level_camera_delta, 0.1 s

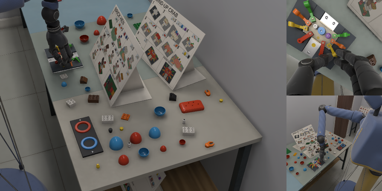R -383 1154 1572, 7 100 2, 82 -5 -58, 3, tips 0 -14 176, 15 13 178, -15 10 176. Base. Camera 1999, 1 66 75, 100 -1 0

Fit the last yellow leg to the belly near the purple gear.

R500500500500500500499t500499500i500499500m500500500 B500500500
